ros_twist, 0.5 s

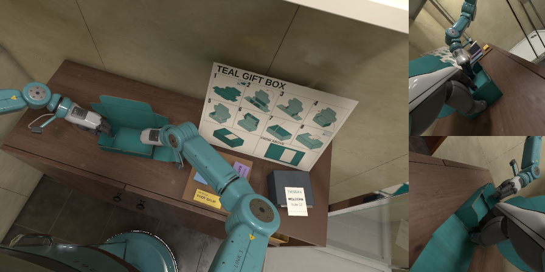R 515 -3 17, 35 5 -94, -13 99 0, 0, tips 16 40 124, 17 51 125, 6 46 63. L 473 168 37, 3 -26 -97, -12 96 -26, 9, tips 15 -32 124, 16 -69 125, 7 -43 74. Base. Camera 211 -199 797, 43 5 -90, 28 -96 8

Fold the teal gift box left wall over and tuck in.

right_twist: {linear: {x: 0.001, y: 0.001, z: 0.012}, angular: {x: 0.00, y: 0.00, z: 0.00}}
right_gripper: {position: 0.000}
right_thumb: {thumb_x: 0.000, thumb_y: 0.000, thumb_z: 0.000}
right_index: {index_x: 0.000, index_y: 0.000, index_z: 0.000}
right_middle: {middle_x: 0.000, middle_y: 0.000, middle_z: 0.000}
left_twist: {linear: {x: 0.001, y: 0.003, z: 0.007}, angular: {x: 0.00, y: 0.00, z: 0.00}}
left_gripper: {position: 0.002}
left_thumb: {thumb_x: 0.000, thumb_y: -0.011, thumb_z: -0.002}
left_index: {index_x: -0.001, index_y: 0.002, index_z: -0.001}
left_middle: {middle_x: 0.000, middle_y: 0.000, middle_z: 0.000}
cmd_vel: {linear: {x: 0.000, y: 0.000}, angular: {z: 0.000}}
